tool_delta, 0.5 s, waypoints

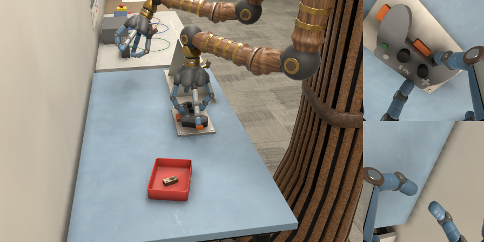R -256 551 1591, -49 82 -30, -87 -45 19, 33, tips 0 -26 163, 143 0 160, 0 26 163, -146 0 158. L 30 667 1276, 0 100 0, 99 0 14, 58, tips 0 39 179, 139 0 163, 0 -39 179, -141 0 162. Base. Camera 740, -1 49 87, 100 2 0

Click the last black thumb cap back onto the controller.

R500500500500500500499t500500501i504500496m500500499r500500500 L500500491500500500502t500501500i507500494m500499500r495500496 B500500500
